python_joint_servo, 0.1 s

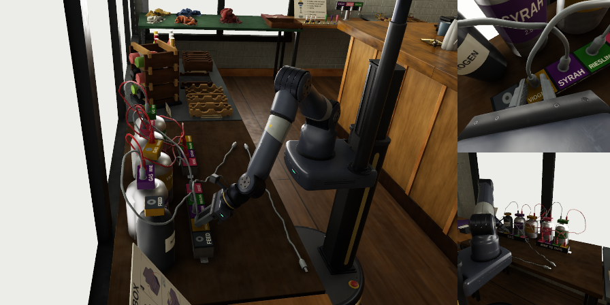R joints -44 62 79 -76 39 121, 571 305 66, 69 -19 -70, -26 -97 0, 28. Torso joints 513. Base. Camera 698 1295 891, -18 -85 -49, -98 17 6
arm.servo_j([-0.768, 1.089, 1.373, -1.322, 0.682, 2.113])
arm.gripper.move(0.028)
torso.move(0.513)
base.move(0.000, 0.000, 0.000)

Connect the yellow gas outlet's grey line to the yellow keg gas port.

arm.servo_j([-0.786, 1.044, 1.408, -1.287, 0.692, 2.091])
